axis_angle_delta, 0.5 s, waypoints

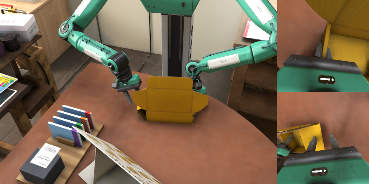R 521 -69 88, 11 34 -93, 15 -93 -32, 44. L 474 190 22, 49 9 -87, 17 -99 0, 9. Base. Camera 1429 283 1011, -70 -26 -67, -29 96 -7

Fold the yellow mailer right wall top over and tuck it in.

right position: -1.0 5.4 -0.2; rotation: -0.24 -0.94 -0.22 7.1; gripper: 5.6
left position: 0.2 0.2 -1.0; rotation: 0.27 -0.94 0.23 3.2; gripper: 0.0
base: 0.0 0.0 0.0
